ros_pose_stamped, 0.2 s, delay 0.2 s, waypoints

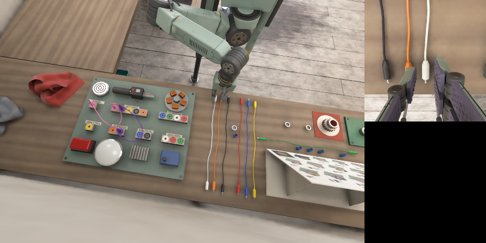R 517 -51 57, -4 0 -100, -4 -100 0, 23. Base. Camera 932 -192 772, -35 -1 -94, -12 99 4
pose: {position: {x: 0.5168, y: -0.0514, z: 0.0568}, orientation: {x: 1.000, y: -0.019, z: -0.019, w: 0.000}}
gripper: {position: 0.0227}
base: {forward: 0.0000, left: 0.0000, turn_left: 0.000}

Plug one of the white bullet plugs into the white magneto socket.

pose: {position: {x: 0.5168, y: -0.0516, z: 0.0491}, orientation: {x: 1.000, y: -0.019, z: -0.016, w: 0.001}}
base: {forward: 0.0001, left: -0.0001, turn_left: 0.000}
